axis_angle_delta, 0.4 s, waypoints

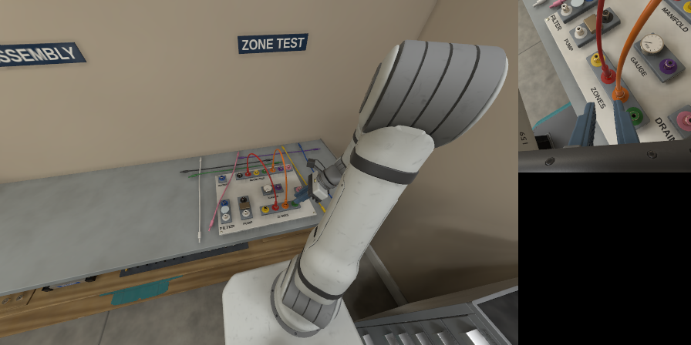R 358 -106 118, 16 58 -80, 89 -43 -13, 21. Base. Head -13 46. Camera 2 131 675, 68 -15 -72, -22 -97 0

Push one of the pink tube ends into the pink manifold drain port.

position: -3.5 8.3 3.7; rotation: -0.35 0.72 -0.59 29.3
base: 0.0 0.0 0.0
